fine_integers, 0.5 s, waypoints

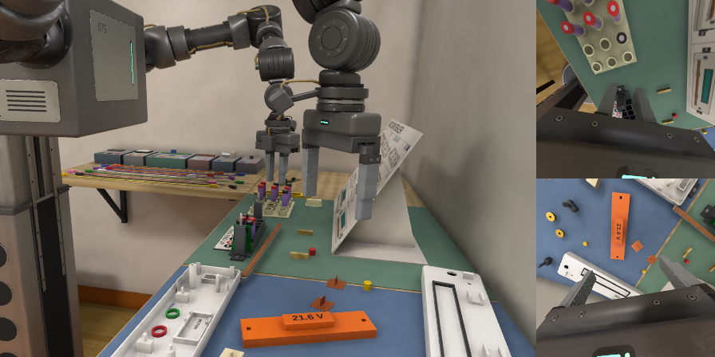R 570 -321 193, 0 0 -100, -50 86 -1, 110. L 482 128 115, 0 0 -100, 78 -62 0, 30. Camera 494 -833 337, -3 97 -23, 100 4 3
57035,-32097,19293,-8211,30310,-78,11000,48243,12796,11546,-28294,-13647,59,2956

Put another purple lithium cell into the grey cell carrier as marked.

57044,-32076,19287,-8212,30313,-87,11000,51353,20197,8904,-29736,-9973,-82,2955
